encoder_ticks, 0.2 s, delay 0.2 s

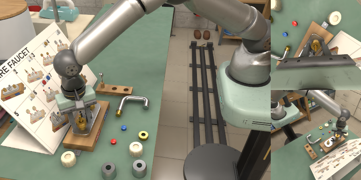R joints -22 54 13 69 -13 58 -90, 606 320 74, 0 0 -100, 80 61 0, 40. Torso joints 513. Camera 334 832 644, 14 -77 -62, -99 -17 -1
1797,2664,2201,2835,1902,2711,1020,40,513

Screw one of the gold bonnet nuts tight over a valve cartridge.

1859,2680,2317,2839,1790,2724,498,40,513
